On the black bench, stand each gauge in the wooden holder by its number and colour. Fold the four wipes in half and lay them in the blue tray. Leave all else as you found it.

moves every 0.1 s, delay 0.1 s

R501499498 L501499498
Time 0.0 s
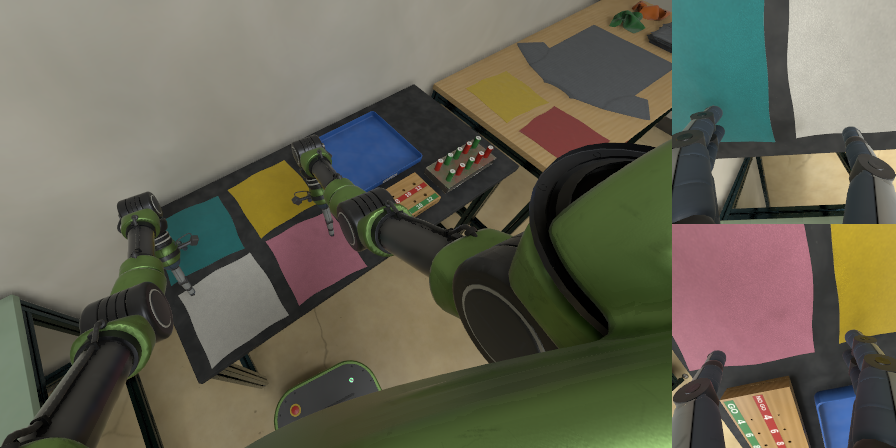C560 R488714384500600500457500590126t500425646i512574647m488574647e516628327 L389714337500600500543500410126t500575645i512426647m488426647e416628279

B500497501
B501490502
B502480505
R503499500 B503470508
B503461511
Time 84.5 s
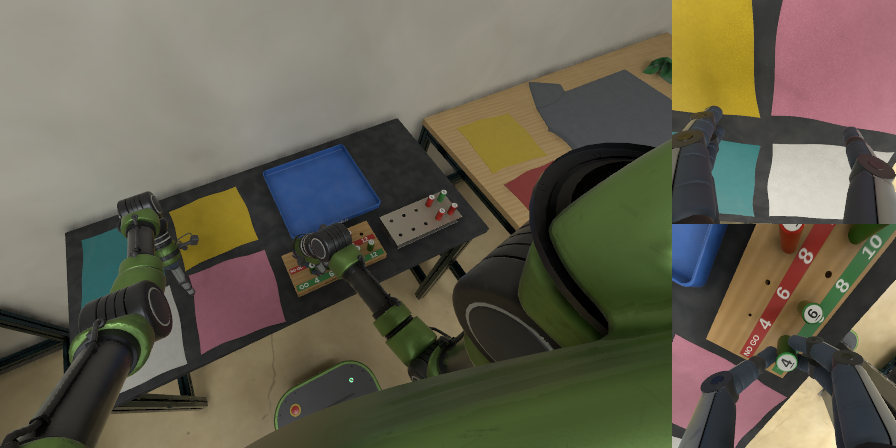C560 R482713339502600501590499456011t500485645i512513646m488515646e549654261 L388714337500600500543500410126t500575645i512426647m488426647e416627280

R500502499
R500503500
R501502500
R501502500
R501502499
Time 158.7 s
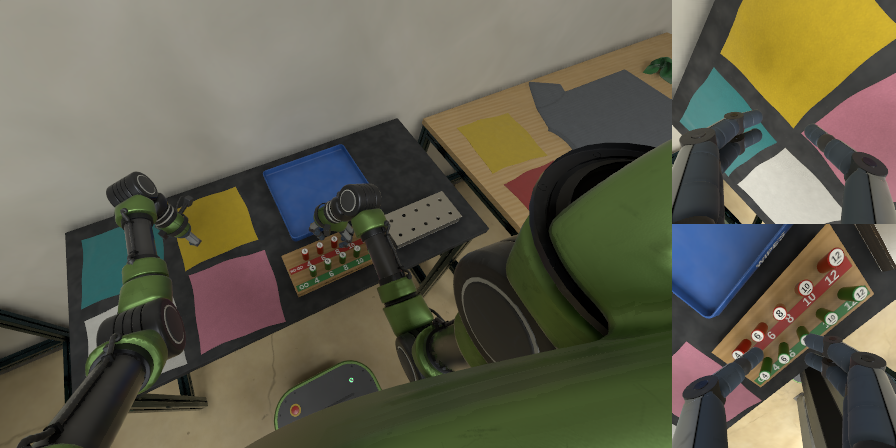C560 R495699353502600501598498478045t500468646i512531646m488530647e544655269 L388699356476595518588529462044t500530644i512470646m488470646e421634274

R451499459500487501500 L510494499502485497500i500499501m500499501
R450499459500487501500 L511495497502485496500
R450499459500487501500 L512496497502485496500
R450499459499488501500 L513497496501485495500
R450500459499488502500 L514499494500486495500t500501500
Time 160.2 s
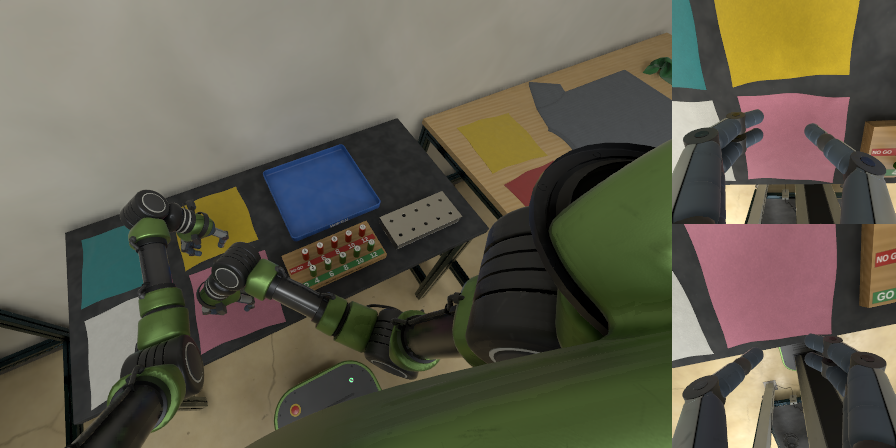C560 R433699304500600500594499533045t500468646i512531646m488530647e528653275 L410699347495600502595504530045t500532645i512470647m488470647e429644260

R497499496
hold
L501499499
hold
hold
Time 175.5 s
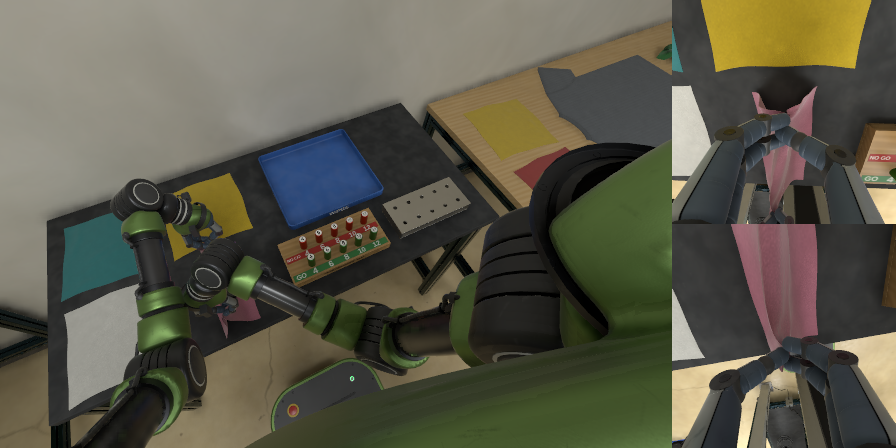C560 R430690301503600501593497535000t500497641i512507644m488505644e524652276 L413686345497600499593503536000t500500639i512498643m488498643e429644260

hold
hold
hold
hold
hold
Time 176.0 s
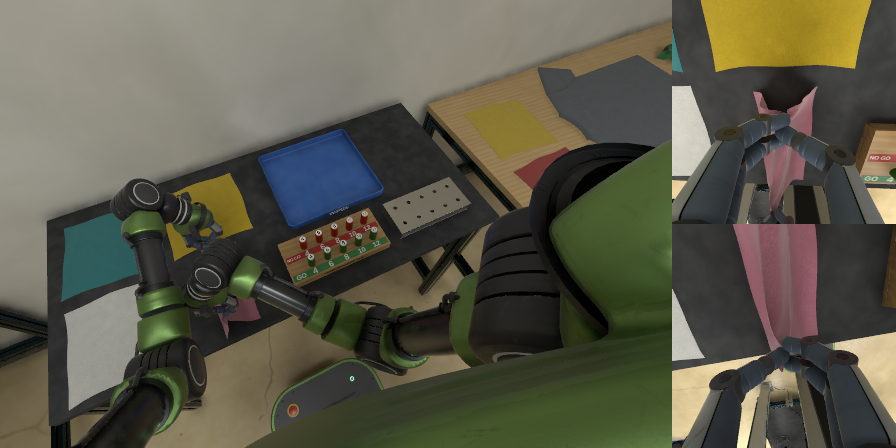C560 R430690301503600501593497535000t500497641i512507644m488505644e524652276 L413686345497600499593503536000t500500639i512498643m488498643e429644260

hold
hold
hold
hold
hold
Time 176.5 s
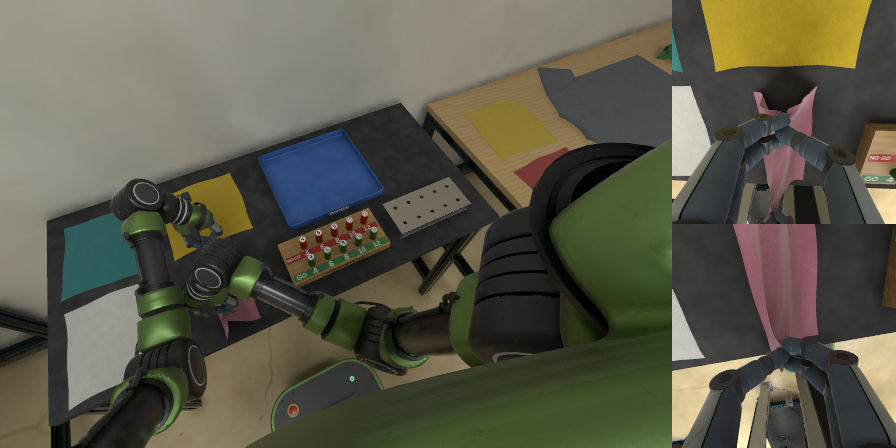C560 R430690301503600501593497535000t500497641i512507644m488505644e524652276 L413686345497600499593503536000t500500639i512498643m488498643e429644260

hold
hold
hold
hold
hold
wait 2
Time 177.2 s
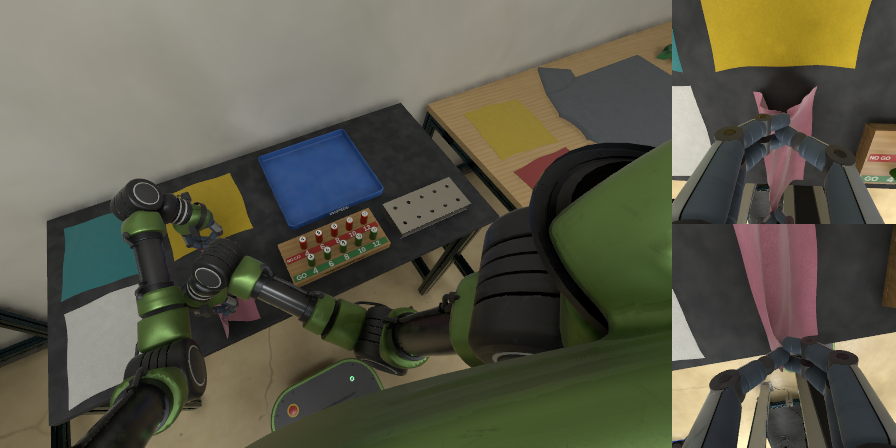C560 R430690301503600501593497535000t500497641i512507644m488505644e524652276 L413686345497600499593503536000t500500639i512498643m488498643e429644260

hold
hold
hold
hold
hold
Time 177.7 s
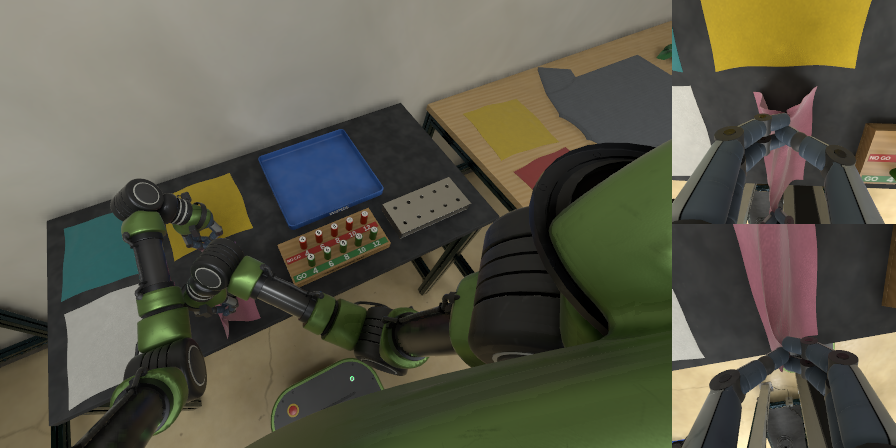C560 R430690301503600501593497535000t500497641i512507644m488505644e524652276 L413686345497600499593503536000t500500639i512498643m488498643e429644260

hold
hold
hold
hold
hold
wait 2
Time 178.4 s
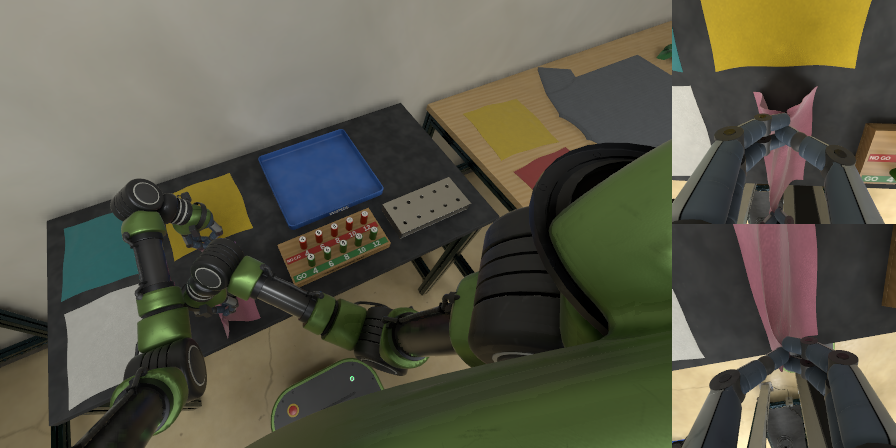C560 R430690301503600501593497535000t500497641i512507644m488505644e524652276 L413686345497600499593503536000t500500639i512498643m488498643e429644260

hold
hold
hold
hold
hold
hold
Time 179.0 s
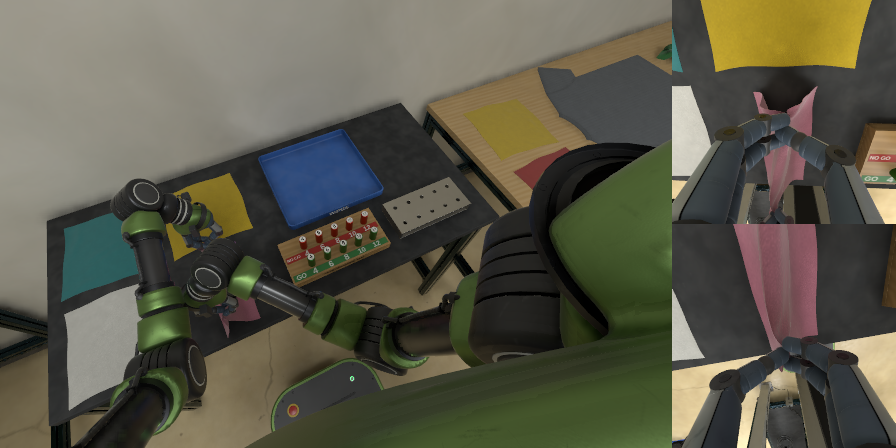C560 R430690301503600501593497535000t500497641i512507644m488505644e524652276 L413686345497600499593503536000t500500639i512498643m488498643e429644260

hold
hold
hold
hold
hold
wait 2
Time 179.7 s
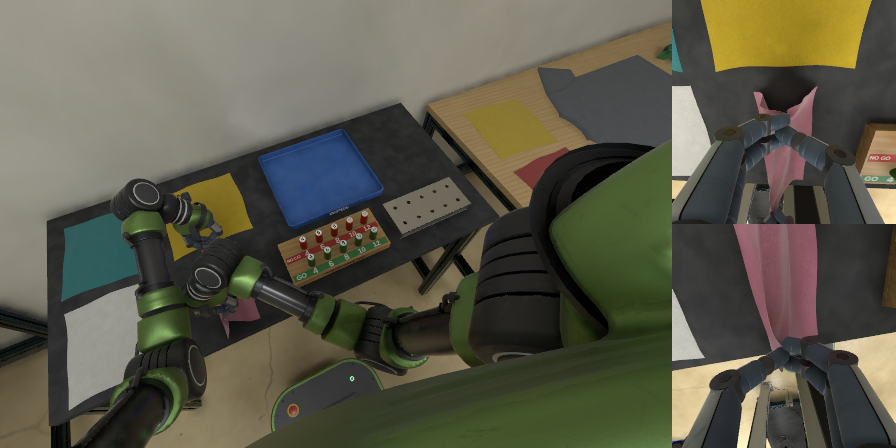C560 R430690301503600501593497535000t500497641i512507644m488505644e524652276 L413686345497600499593503536000t500500639i512498643m488498643e429644260

hold
hold
hold
R504496501 L503497501
R506492504 L505494504
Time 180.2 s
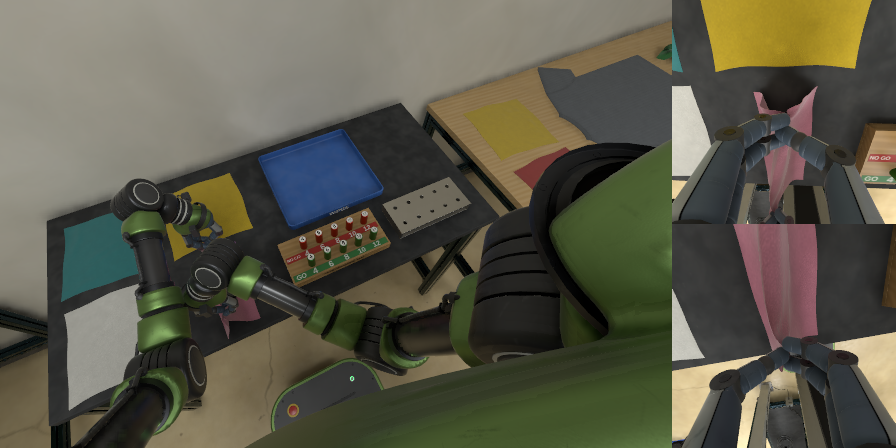C560 R430690301503600501593497535000t500497641i512507644m488505644e524652276 L413686345497600499593503536000t500500639i512498643m488498643e429644260

R510487508 L509490508
R512483510 L512488510
R514480512 L514487511
R515480512 L514486512
R516480512 L515484512
